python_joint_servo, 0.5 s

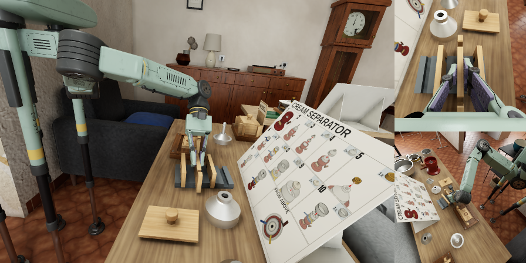R joints 63 110 -99 112 -105 100 129, 703 -221 64, 8 -64 -76, -99 -13 0, 12. Torso joints 541. Base. Camera 692 -746 368, 0 93 -37, 99 4 10
arm.servo_j([1.101, 1.924, -1.730, 1.950, -1.837, 1.745, 2.245])
arm.gripper.move(0.012)
torso.move(0.541)
base.move(0.000, 0.000, 0.000)

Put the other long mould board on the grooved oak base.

arm.servo_j([1.116, 1.964, -1.679, 1.940, -1.792, 1.765, 2.210])
arm.gripper.move(0.000)
